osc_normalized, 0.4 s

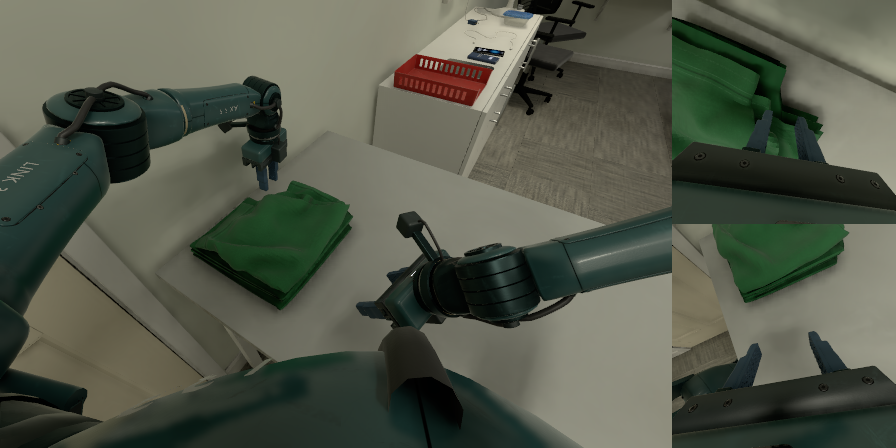R 350 -4 931, 31 48 -82, 84 -54 0, 67. L 622 294 890, -2 10 -99, 98 -19 -3, 32. Base. Head 12 48. Camera 106 17 1356, 65 14 -74, 21 -98 0

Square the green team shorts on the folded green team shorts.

[0.000, 0.000, 0.000, 0.000, 0.000, 0.000, -0.21, -0.064, 0.022, -0.118, 0.000, 0.000, 0.000, 0.41, 0.000, 0.000, 0.000, 0.000, 0.000]
